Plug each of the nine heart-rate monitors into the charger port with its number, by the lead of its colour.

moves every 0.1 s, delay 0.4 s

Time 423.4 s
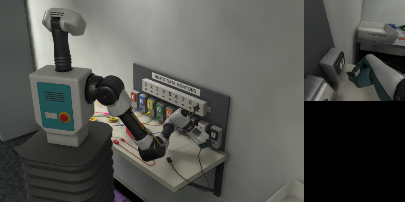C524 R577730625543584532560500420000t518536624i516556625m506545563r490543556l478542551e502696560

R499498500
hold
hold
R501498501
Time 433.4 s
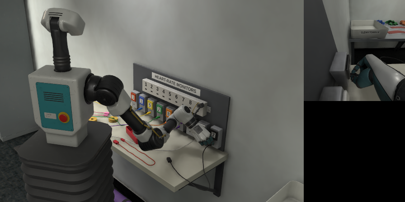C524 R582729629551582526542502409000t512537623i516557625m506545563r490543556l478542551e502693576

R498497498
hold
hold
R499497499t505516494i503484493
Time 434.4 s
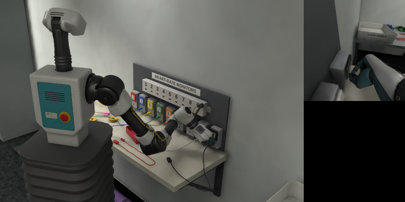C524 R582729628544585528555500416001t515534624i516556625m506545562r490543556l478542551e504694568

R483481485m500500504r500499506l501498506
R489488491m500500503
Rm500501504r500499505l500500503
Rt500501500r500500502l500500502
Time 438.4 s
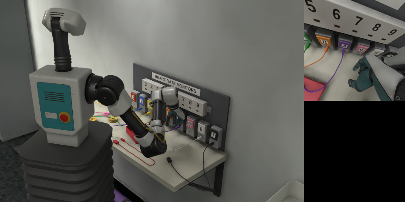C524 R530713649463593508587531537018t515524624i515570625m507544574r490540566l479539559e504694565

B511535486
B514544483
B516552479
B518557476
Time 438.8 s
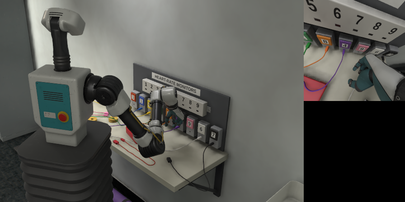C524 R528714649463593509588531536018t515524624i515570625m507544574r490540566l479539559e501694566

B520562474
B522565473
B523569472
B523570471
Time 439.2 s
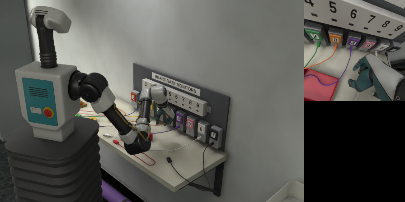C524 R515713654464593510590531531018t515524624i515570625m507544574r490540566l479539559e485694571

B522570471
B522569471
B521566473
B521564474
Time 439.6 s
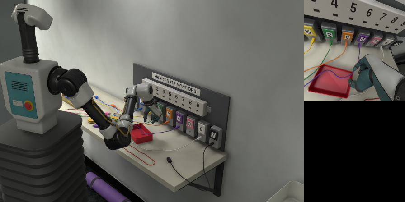C524 R500713660465593513592531525018t515524624i515570625m507544574r490540566l479539559e463694581

B519559476
B517552479
B514546481
B512538484
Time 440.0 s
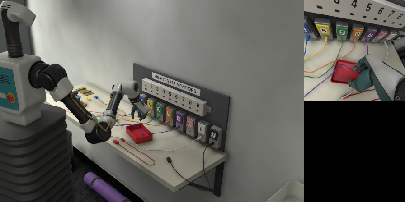C524 R480713670466593516594531517018t515524624i515570625m507544574r490540566l479539559e439694592

B509529488
B507520492
B503511496
hold
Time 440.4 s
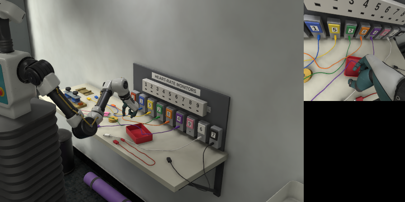C524 R468713678467593518594531511018t515524624i515570625m507544574r490540566l479539559e421694603

hold
hold
hold
hold
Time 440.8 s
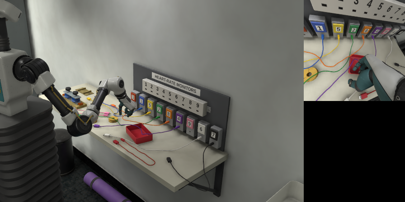C524 R463714681468593518595531509018t515524624i515570625m507544574r490540566l479539559e414694607

hold
hold
hold
hold
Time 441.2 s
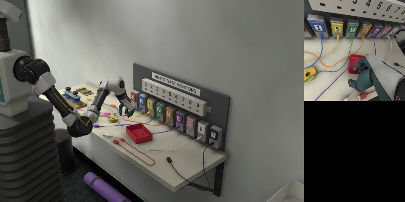C524 R464714680468593519595531509018t515524624i515570625m507544574r490540566l479539559e414694608

R495499504501495501500
R491499510502490501500
R487498515503485501500
R486498516503483501500
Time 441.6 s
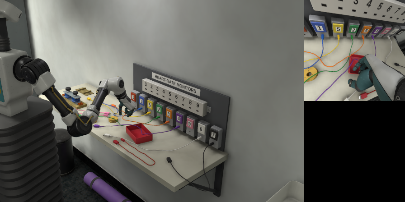C524 R464713680468593519595531509018t515524624i515570625m507544574r490540566l479539559e414694608

R485498516504482501500
R486498516504481501500
R486497516504481501500
R486497517505481500500
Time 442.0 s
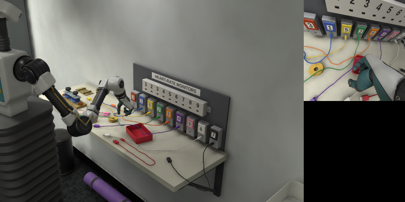C524 R460713684464592516592532524018t515524624i515570625m507544574r490540566l479539559e413694609

R485498516506481500500
R485499516506482500500
R485499516506482500500
R484499516507482500500
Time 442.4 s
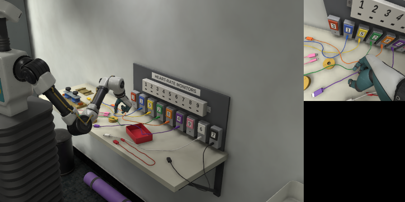C524 R455713690459591511582531549018t515524624i515570625m507544574r490540566l479539559e413695612

R484500516508482500500
R483501517508482500500
R483502517509482499500
R482503517509483499500
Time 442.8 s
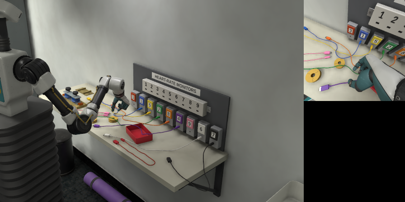C524 R449713697457590507566526570018t515524624i515570625m507544574r490540566l479539559e412695615

R481506518510483500500
R480508519510484501500
R477514520511485502500
R476519520510487503500
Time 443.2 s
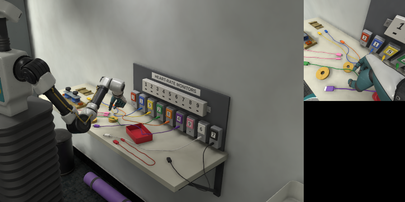C524 R444714703456589506549518585018t515524624i515570625m507544574r490540566l479539559e410696618

R479522516508491504500
R484519511504496504500
R491512505502499503500
hold
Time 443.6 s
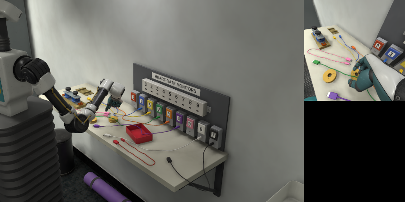C524 R435719712453588509526504597018t515524624i515570625m507544574r490540566l479539559e407697622

R499499500500500500500
hold
hold
R494502489
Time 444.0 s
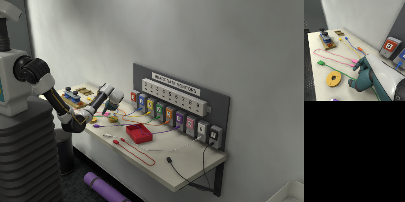C524 R429726716448585511520500598018t515524624i515570625m507544574r490540566l479539559e402699625

R489507478
R484511469
R483511467
R483512467
R485514471
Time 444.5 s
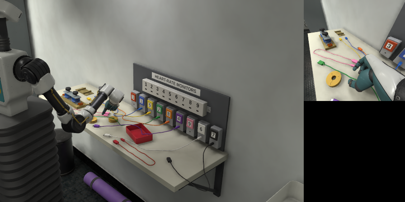C524 R429726715448585511520500598018t515524624i515570625m507544574r490540566l479539559e402699624

R490516482
R494518491
R498516498
R499514500
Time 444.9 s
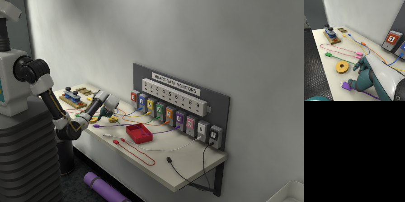C524 R423731702448585511520500598018t515524624i515570625m507544574r490540566l479539559e399702608

R500507501
hold
hold
hold
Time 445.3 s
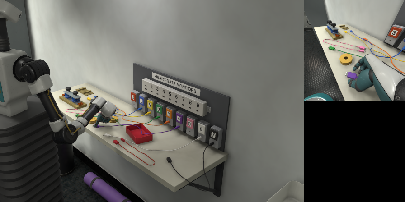C524 R420738697448585511520500598018t515524624i515570625m507544574r490540566l479539559e396702602

hold
R499500501t499499500
hold
Rt498500500
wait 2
Rt499504500i500496500
R499499501
Rt499505500i500495500
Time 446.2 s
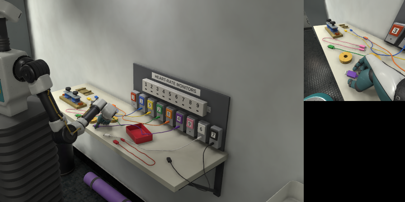C524 R420740697448585510520500598018t516524624i515569625m507544574r490540566l479539559e396702603

Rt499504500i500495500
Rt499504500i500495500
Rt499504500i500495500
Rt499505500i500495500
Rt500505499i501495499
Rt501517494i503484493m500500498r500500498l500500498
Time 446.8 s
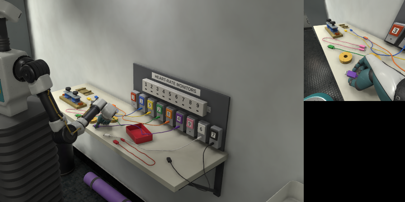C524 R420740697448585510520500598011t516528624i515564625m507544574r490540566l479539559e396702603

Rt502527489i505474488m500500497r500500497
Rt501520493i503482493m500500497l501500497
Rt500513496i502487496m500500497r500500497
Rm500500497r500500497l501501498
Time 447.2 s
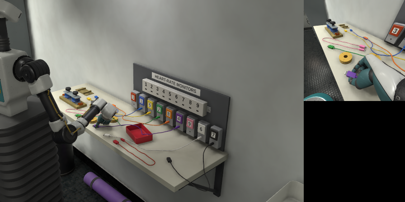C524 R420740697448585510520500598008t516530625i515561626m507544574r490540566l479539559e396702603

Rm500500497l500500498
Rm500500497r500500497l500500498
hold
Rm500500497r500501497l500501498
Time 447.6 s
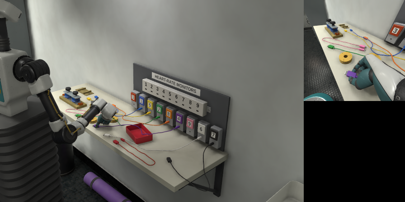C524 R420740697448585510520500598006t516531624i516560625m507544570r490540563l479539556e396703603

hold
Ri502486495m500500497r500501498l500501498
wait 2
Rm500501499r500501499l500501499
hold
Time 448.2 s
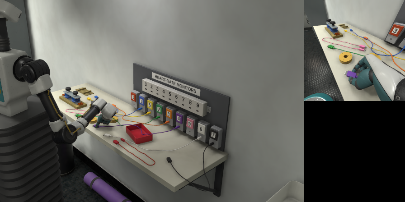C524 R420740697448585511520500598006t516531624i516560625m507544565r490541558l478540553e396703603

hold
R503486500500499497500r499501499
R508473500500499494500
R515459499499501491500
R521454498496504490500
R525453497494509490500t502515495i503485494
R528456498493514491500t502518494i503482493
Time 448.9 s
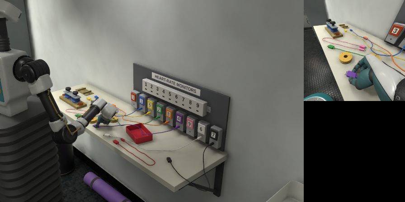C524 R421739697449585510519500598007t516531624i516560625m507545563r490542556l478542551e396702603

R527464497494517493500t503521492i504479491
R527469497494518494500t502525491i504477490
R525474497495519495500t502523492i504478491
R524476498496519496500t502518494i502482493
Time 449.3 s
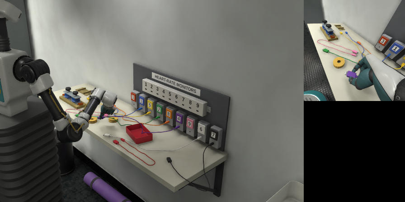C524 R429722696461592509525501597007t516531624i516560625m507545563r489543556l478542551e403699602

R521480498497519497500t504521493i500479491
R521481498498520498500t505513496i498486494r500501499
R520483497499520498500t505514495i500485494
R520484497500519498500t503513496i502487496r500501500
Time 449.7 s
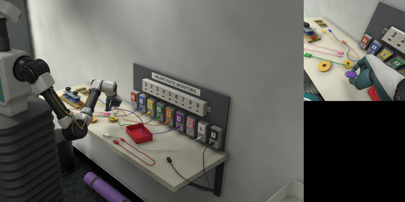C524 R441710694471595510548506587006t515532624i519560625m507545563r489543556l478542551e409697605

R519486497500520499500t501514496
R519487498500520499500
R518488498501520499500i502487495
R518488498501520500500
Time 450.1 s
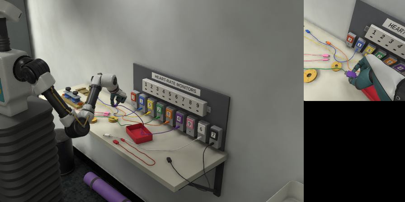C524 R450703693477596514570506571007t517531624i516560625m507545563r490543555l478542551e411696609

R517489498501520500500
R517490498502520500500
R517491498502519500500t500515495i502485494
R517491498503519499500t500513496i502487495
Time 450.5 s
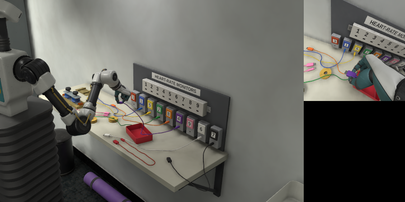C524 R459698692483596520587505549006t517531624i516560625m507545563r490543556l478542551e411696613

R517491498503520499500
R517491498503520499500
R517492498503520499500
R517493499504520499500
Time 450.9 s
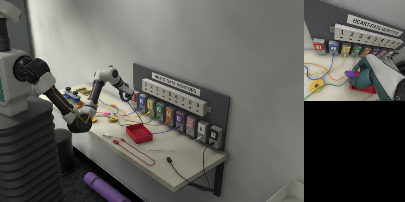C524 R466694692489596527597505524006t517531624i516560625m507545563r490543556l478542551e411695619

R517493499504519499500
R518493499504519498500
R518494499504519498500
R519495499504519497500
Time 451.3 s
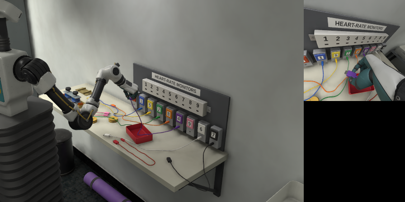C524 R474691691498594533600503496007t517531624i516560625m507545563r490543556l478542551e412694625

R520495499504519497500
R520496500504519496500
R522497501504519496500
R524499501504519495500
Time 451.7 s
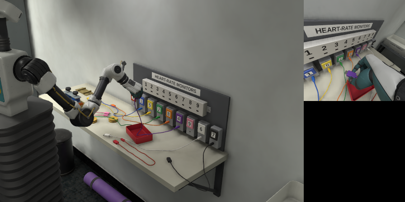C524 R482689691509592537595503470007t517531624i516560625m507545563r490543556l478542551e412692630

R528502503504519495500
R531506504504518495500
R529509505504513496500
R523509505503508497500t500516494i503484494
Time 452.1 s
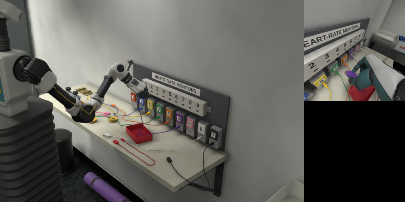C524 R491688691522590538586501449006t517531624i516560625m507545563r490543556l478542551e413690637

R513506503t501520493i504480492
Rt501518494i503482493
Rt500512496i501486495
Rt501512496
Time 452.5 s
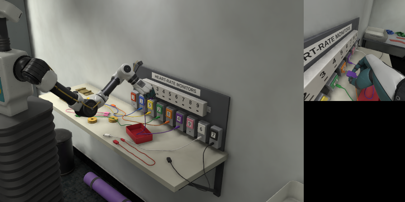C524 R505691692537586536569500428006t517531624i516560625m507545563r490543556l478542551e416685643

Rt501513496
Ri502487496
hold
R498497499
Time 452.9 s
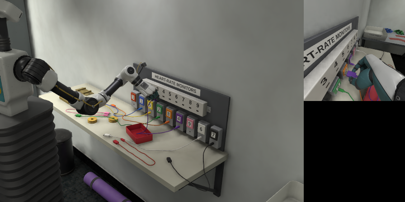C524 R508693693540585536567500426006t516531624i516560625m507545563r490543556l478542551e417683645

hold
hold
hold
R505499505502501498500
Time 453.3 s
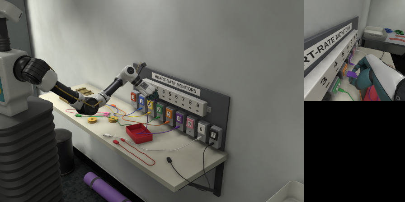C524 R508693693540585536567500426007t516531624i516560625m507545563r490543556l478542551e417683645

R511500511503502497500
R512500512503502497500
R509499510
R506498506
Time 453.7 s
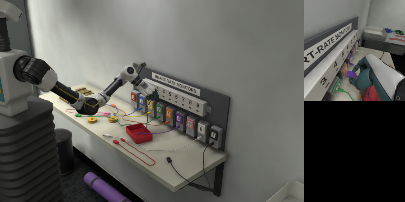C524 R508693693540585536567500426007t516531624i516560625m507545563r490543556l478542551e417683644

R504497504
R502497503500501500500
R501498503501503500500
R501498504501505501500
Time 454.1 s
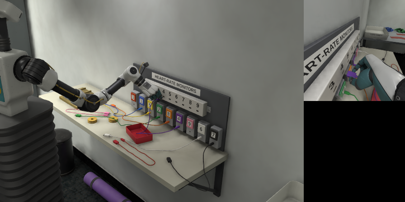C524 R514694697543582537566500425007t516531624i516560625m507545563r490543556l478542551e418680648

R502498505501506502500t503515496i503485495
Rt504518495i503482493
Rt505520493i504478491
Rt506523491i505475489
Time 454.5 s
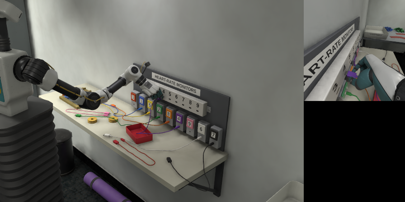C524 R515693699544582537564501423006t515531624i516560625m507545563r490543556l478542551e418678650

Rt506526489i505473487
Rt507529488i506470485
R501498502500501500500
R501497503500502501500
